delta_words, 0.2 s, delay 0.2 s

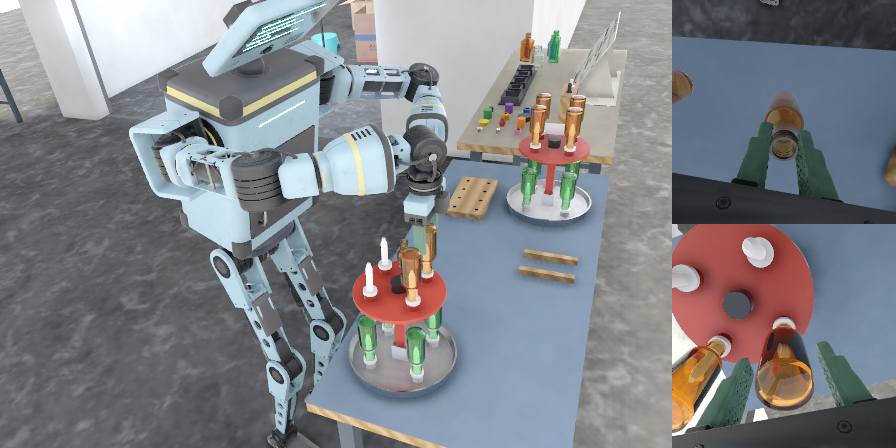R 115 677 959, 1 100 0, 46 0 89, 60. L 167 890 1374, -1 100 -1, 57 1 82, 23. Base. Camera 995, -6 54 84, 99 11 0

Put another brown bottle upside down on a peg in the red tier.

R up 31 away 1 tipaway 0 open 6 L up 32 away 1 tipaway 0 close 22 B500500500
